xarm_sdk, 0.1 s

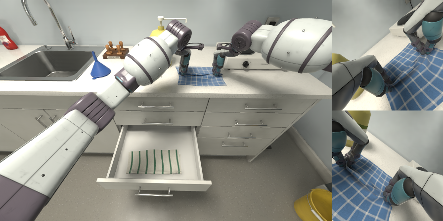R 913 -285 932, 0 0 -100, 100 7 0, 0, tips 21 50 154, 29 61 155, 6 64 155. L 925 -100 932, 0 0 -100, -96 28 0, 0, tips 21 -46 154, 30 -62 155, 4 -59 154. Base. Head 0 46. Camera 237 0 1317, 69 0 -72, 0 -100 0
right.set_servo_cartesian([913.1, -285.2, 932.2, 179.9, 0.2, 93.9])
right.set_gripper_position(0)
right.move_thumb(21.3, 50.3, 153.7)
right.move_index(29.5, 61.5, 154.5)
right.move_middle(6.3, 63.6, 154.8)
left.set_servo_cartesian([925.3, -100.5, 931.7, -179.7, -0.1, -106.1])
left.set_gripper_position(0)
left.move_thumb(20.9, -45.7, 154.3)
left.move_index(30.2, -62.3, 154.8)
left.move_middle(3.7, -59.0, 153.8)
base.move(0.0, 0.0, 0.0)
head.move(0.1, 46.0)

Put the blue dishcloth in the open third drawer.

right.set_servo_cartesian([914.0, -283.2, 938.2, 180.0, 0.2, 93.8])
right.move_thumb(26.8, 89.0, 134.9)
right.move_index(27.9, 37.2, 142.7)
right.move_middle(6.9, 50.9, 148.1)
left.set_servo_cartesian([925.3, -103.5, 938.7, -179.7, 0.0, -106.1])
left.move_thumb(26.1, -86.5, 135.3)
left.move_index(27.8, -35.9, 142.1)
left.move_middle(6.8, -48.5, 147.9)
head.move(0.2, 46.0)
